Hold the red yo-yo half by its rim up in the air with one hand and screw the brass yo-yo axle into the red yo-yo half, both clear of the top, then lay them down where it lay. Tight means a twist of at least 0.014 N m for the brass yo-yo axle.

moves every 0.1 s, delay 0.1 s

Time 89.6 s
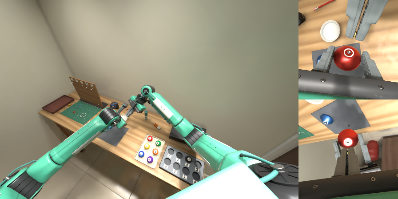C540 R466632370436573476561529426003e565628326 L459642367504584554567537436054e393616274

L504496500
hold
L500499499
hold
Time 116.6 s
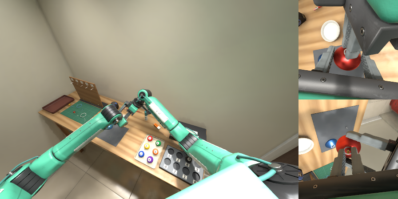C540 R461638368436573476488460409013e558632322 L460641368504585552567537435054e394615276

hold
hold
R500499499516482506500
R500499499531465511500
R501498499537459513500
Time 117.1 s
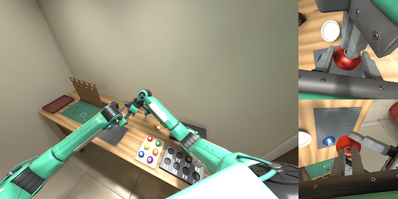C540 R461638368436573476508475404013e559632322 L460641368504585552567537435054e394615276

R501498499537458514500
R501499499537457514500e507493506
R500500499537457513500
R500499499537457514500
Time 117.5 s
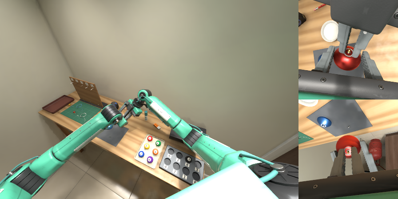C540 R461638368436573476568538437013e565628326 L460641368504585552567537435054e393615275

R500499499537457514500
R500499499537457514500
R500499499537458514500e504495505
R500499498537458514500
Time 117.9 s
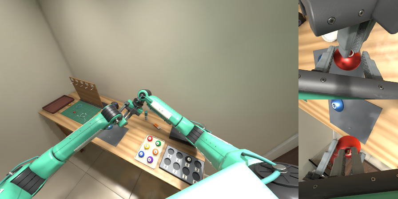C540 R461638368436573476572568516013e568625329 L460641368504585552567537435054e393615275

R500499498537458514500
R501499499537458513500
R501499499537457513500
R500498499537457514500e501495504
